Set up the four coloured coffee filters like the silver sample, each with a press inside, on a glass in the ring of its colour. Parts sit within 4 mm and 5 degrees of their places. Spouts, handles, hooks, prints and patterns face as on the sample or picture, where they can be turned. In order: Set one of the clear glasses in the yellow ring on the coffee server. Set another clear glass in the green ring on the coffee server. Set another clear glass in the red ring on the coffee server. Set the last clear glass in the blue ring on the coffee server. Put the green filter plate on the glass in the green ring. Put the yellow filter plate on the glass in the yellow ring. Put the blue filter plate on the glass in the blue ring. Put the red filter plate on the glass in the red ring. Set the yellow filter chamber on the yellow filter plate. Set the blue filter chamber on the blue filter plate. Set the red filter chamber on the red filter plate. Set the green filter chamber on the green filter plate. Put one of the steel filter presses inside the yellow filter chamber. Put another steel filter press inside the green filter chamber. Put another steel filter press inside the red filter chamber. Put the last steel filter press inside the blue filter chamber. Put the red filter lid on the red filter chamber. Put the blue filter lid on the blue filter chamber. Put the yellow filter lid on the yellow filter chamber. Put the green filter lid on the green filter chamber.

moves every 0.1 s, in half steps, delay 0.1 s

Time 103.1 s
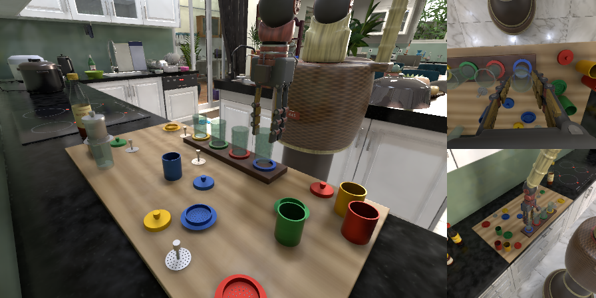C527 R528554383500600500570500429050e558392425

R503500503
hold
R501496503500500500500
hold
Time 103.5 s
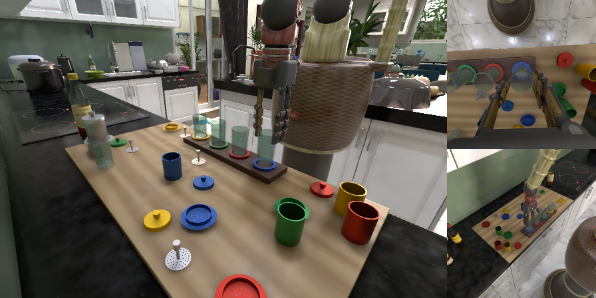C527 R529554383500600500570500429050e558393424

hold
hold
hold
R497496503
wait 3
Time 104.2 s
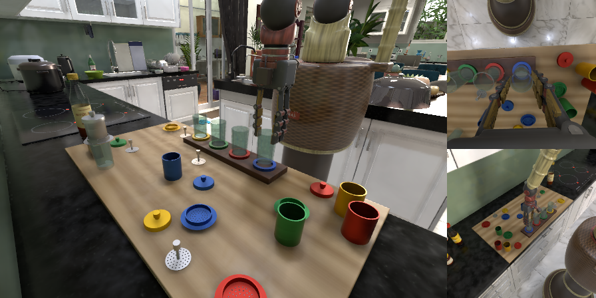C527 R528554383500600500570500429050e558393424

R501504503
R499512502
R499514502
R499512502
R501508503
